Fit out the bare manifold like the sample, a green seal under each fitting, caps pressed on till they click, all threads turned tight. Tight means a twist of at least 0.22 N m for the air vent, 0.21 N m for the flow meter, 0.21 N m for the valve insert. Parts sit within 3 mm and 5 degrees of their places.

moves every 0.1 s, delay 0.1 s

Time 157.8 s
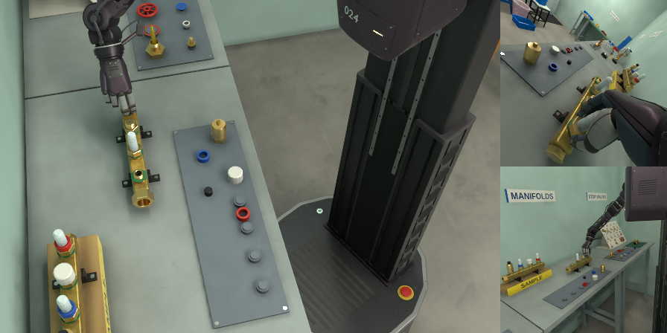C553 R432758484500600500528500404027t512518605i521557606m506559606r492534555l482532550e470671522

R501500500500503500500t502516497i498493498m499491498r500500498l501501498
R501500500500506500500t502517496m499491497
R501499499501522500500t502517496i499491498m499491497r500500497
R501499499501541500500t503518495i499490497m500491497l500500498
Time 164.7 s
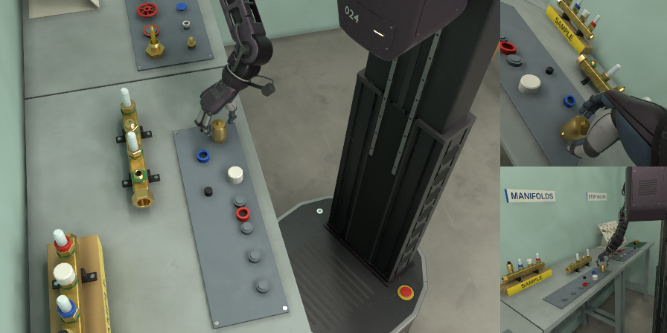C553 R484765474500600500413500451046t512510604i520569605m505569606r492534556l482533550e487680537

hold
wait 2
Rt500505500i500495500m500495499
hold
Rt500505500i500495500m500495500
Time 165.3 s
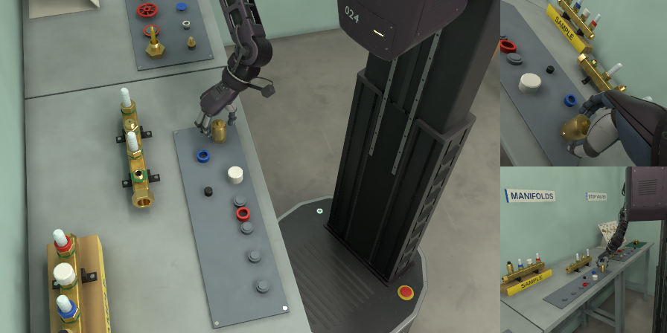C553 R484765474500600500413500451041t513512604i520566605m505566605r492534556l482533550e487681537

Rt500504500i500495500m500496500
Rt500504500i500495500m500496500
Rt500504500i500496500m500495500
Rt500504500m500495500
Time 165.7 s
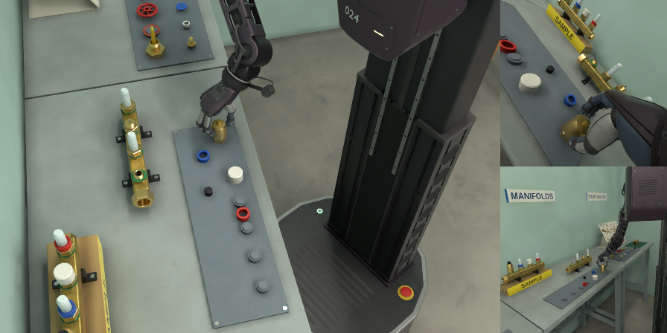C553 R484765474500600500413500451032t513516604i520561605m505561605r492534556l482533550e487681537

Rt500502500i499499500m500499500
Rt501509498i499496499m500497498r500500498l500500498
Rt501516496i499492498m500494497l501500498
Rt501518495i499491498m500492497r500500497
Ri499490498m500491498l501501498
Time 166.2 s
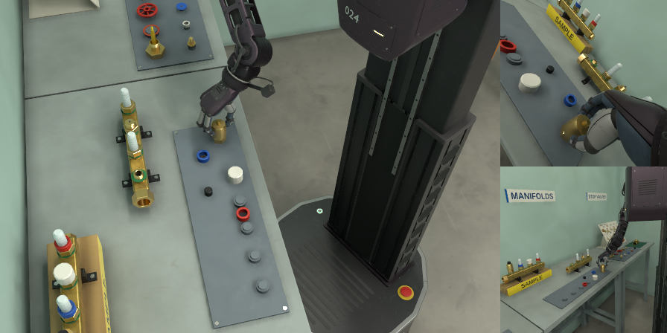C553 R484765474500600500413500451029t513518604i520560605m505560605r492534554l482533549e487681537

Rt501517496r500500498
Rr500500498l500500498
Rr500500498l500500498
Re495497497
Rr500500498l500500498e489495492
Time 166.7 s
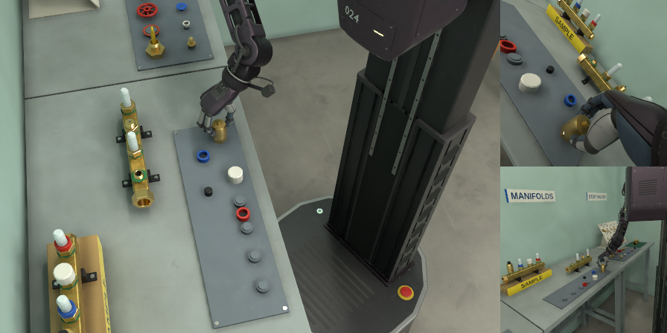C553 R484765474500600500413500451028t512518604i520559605m506559605r492534551l482533546e487681537

Re486494490
Re486494489
Rr500501498l500501499e486494488
Re486494487
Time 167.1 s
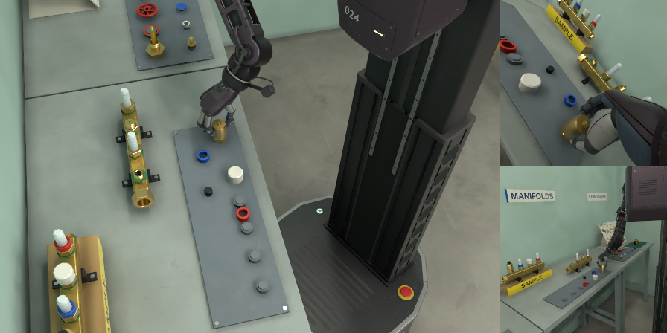C553 R484765474500600500413500451028t512518604i520559605m506559605r492534549l482533544e482679533

Re486494486
Re487494486
Re487494485
R500499499500499500500e488494487
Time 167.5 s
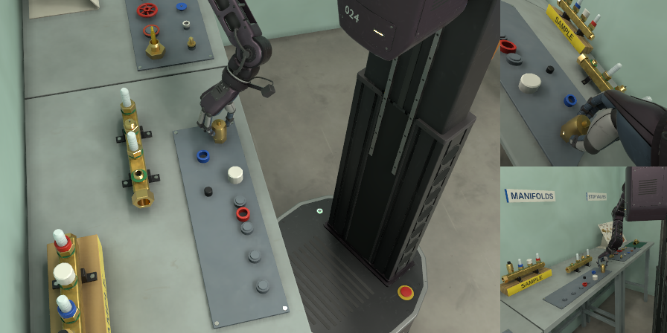C553 R484765474500600500413500451028t512518604i520559605m506559605r492535548l482534544e476676528

R499497498500496500500e493494495
R498493496500492500500e499491506
R494490493501485500500e501487511
R489487488501477500500e498481510
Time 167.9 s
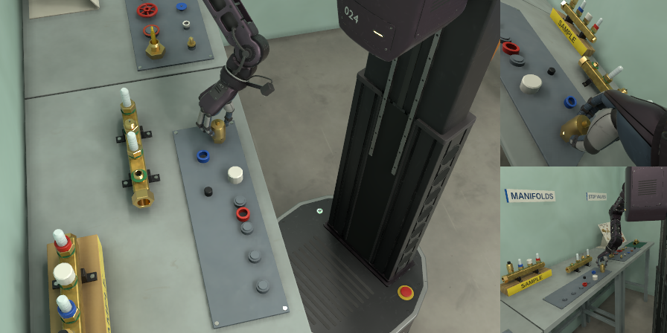C553 R483764474500600500416500446028t512518604i521559605m506559605r492535548l482534544e473674525

R482484482500469500500e495475508
R477483478500463499500
R473484475500457499500
R472484473500454500500
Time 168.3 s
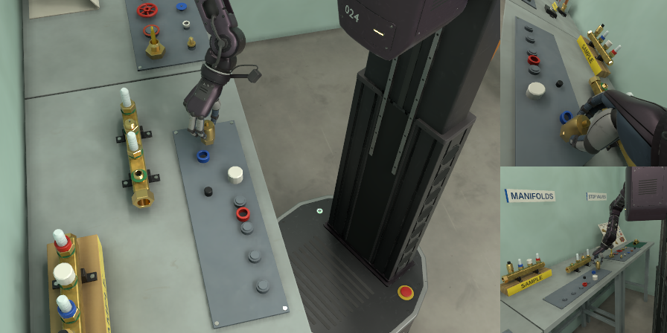C553 R476758467500600501445501417028t512518604i521559605m506559605r492535548l482534544e471664528

R472483471499453500500
R471483470499452500500
R469483470499453500500e478480451
R469484471500453500500e485493454
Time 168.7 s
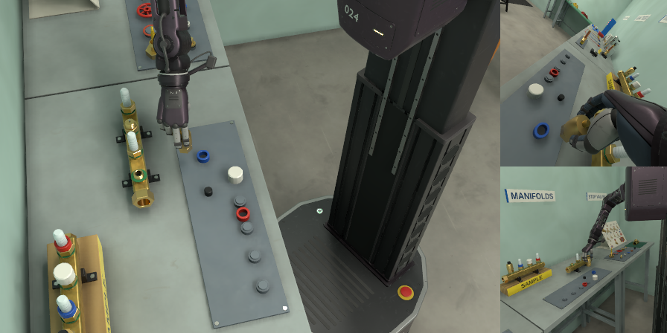C553 R462751454499600499518499402028t512518604i521559605m506559605r492535548l482534544e460652511

R472487474501453500500t503518496r500501499l500501499e490506454
R473488475501454500500e494515452
R477490477500459500500e499521456
R481493481501466500500e503521458
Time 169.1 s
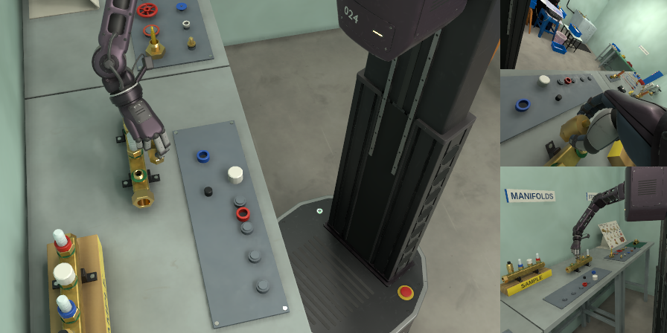C553 R451746444500600499571500429028t513518604i521559605m506559605r492535547l482535543e458655496

R487496487501474500500
R491498490500480500500
R495500494500485500500
R497501497500490501500t500518495m499492497
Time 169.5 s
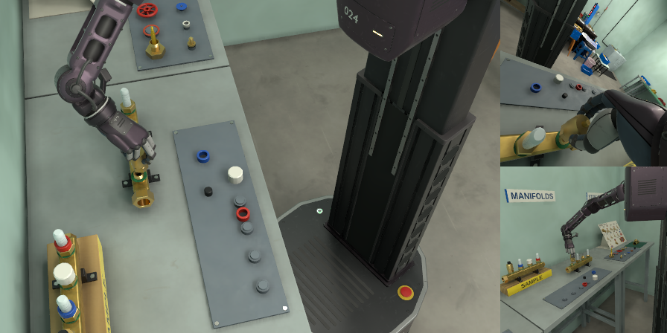C553 R444745437500600499594499466028t514518605i521559605m506559605r492536547l482535543e460663478

R499504499500495501500
R501506500
R501506500
R501505499
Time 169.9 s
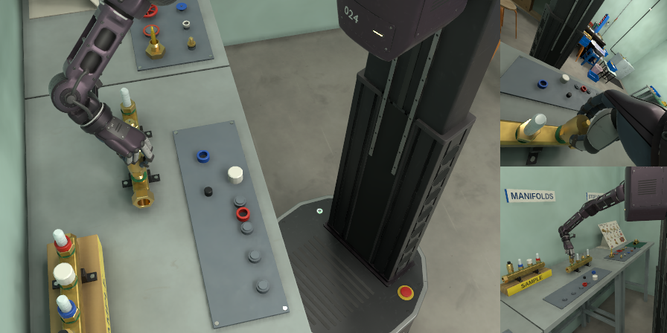C553 R443746437500600499596500473028t513518604i520559605m505559605r492536547l482535543e461665475

R502504499
R502503500
R501503500
R501503500
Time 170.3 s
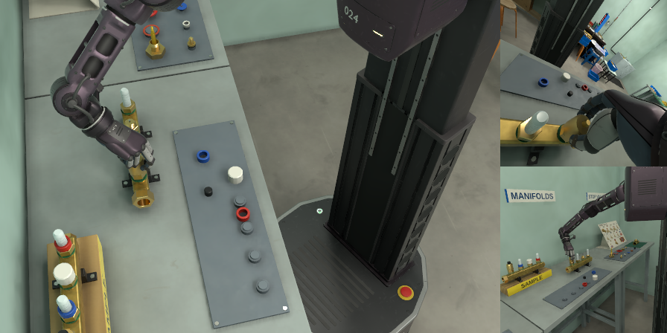C553 R443749437500600500596500472028t513519604i520559605m505559605r492536547l482535543e462667474

hold
hold
R501502500501523500500
R501502500501546500500
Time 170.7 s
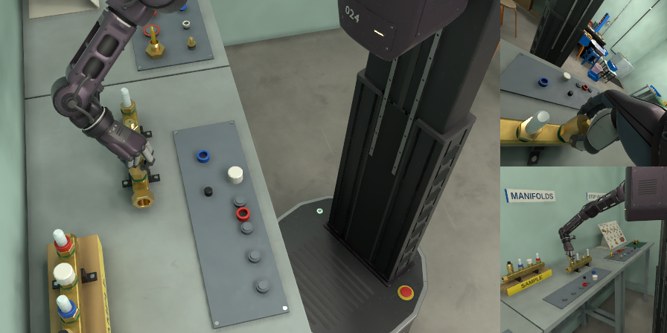C553 R443749437500600499596500472028t513519604i520559605m505559605r492536547l482535543e462668473

R501502500500557500500
R501502500499559500500e495482549
R501502500499559500500
R501501499500559500500
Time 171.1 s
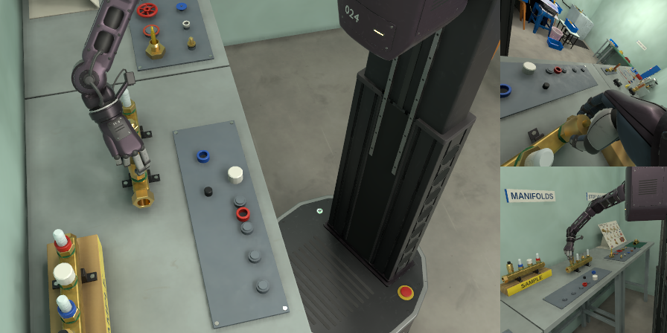C553 R443749437499600500553500415028t512518604i521559605m505559605r492536547l482535543e459661493

R502501498500558500500
R501501498499558500500
R500501498499559500500e499495495
R500501499500559500500e502513503
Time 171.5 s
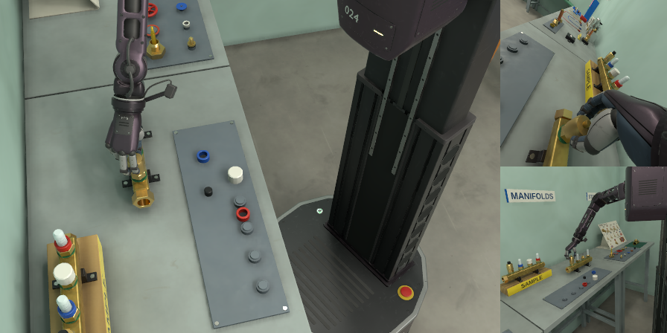C553 R443749437500600500472500404028t511517604i520558605m505558605r492536547l482535543e457651497

R501501501501558499500t504520496i499495499m500494498e505528506
R501501501501559500500e506533500
R501501501501558500500
R502501500500559500500e503520469
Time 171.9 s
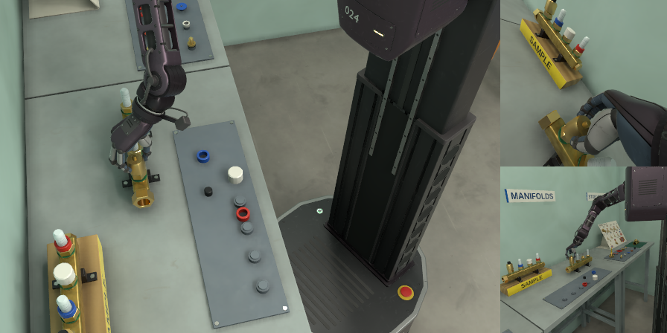C553 R443749437500600500410500456028t511517604i520558605m505558605r492536547l482535543e459660497

R502501500500558500500i498492498e502510460
R501501500501558500500e502499451
R501501500501559500500e503489444
R501501500501559500500e506486446
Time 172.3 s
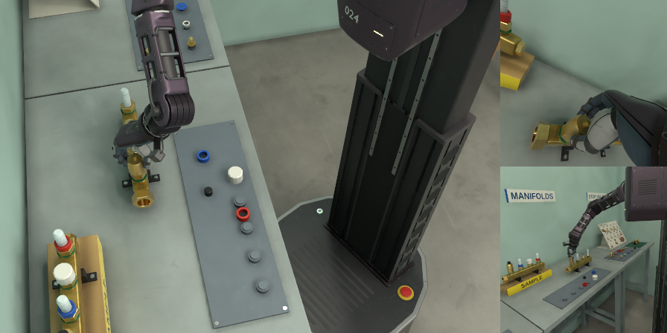C553 R443749437501600500412501547028t512518604i520559605m504559605r492536547l482535543e460663476

R501500500501559500500e509491453
R502500500500555500500e510497462
R502500499500536500500
R502500499500515500500
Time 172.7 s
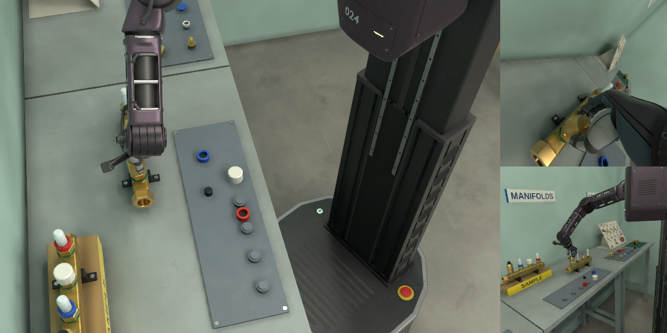C553 R443749437500600500470501595028t512519604i520559605m504559605r492536547l482535543e464660462

hold
hold
R501501500500499500500t501509498i499495499m500495499
R501501500500498500500t499500500i500499500m500499500
